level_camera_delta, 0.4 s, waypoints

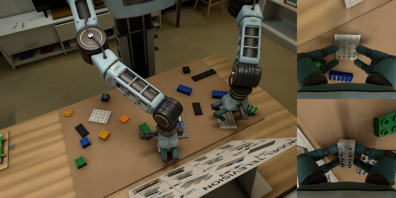R 33 670 338, 0 100 0, -14 0 99, 27, tips 19 -21 109, 19 22 109, -19 22 110, -19 -21 109. L 281 647 454, 0 100 0, -100 0 -2, 35, tips 19 26 110, 19 -26 110, -19 -26 110, -19 26 110. Base. Camera 682, -4 75 66, 100 5 0

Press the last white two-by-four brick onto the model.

R500505500500500500506t500496501i500504501m500504501r500496501 L500500500500500500501t500500500i500500500m500500500r500500500
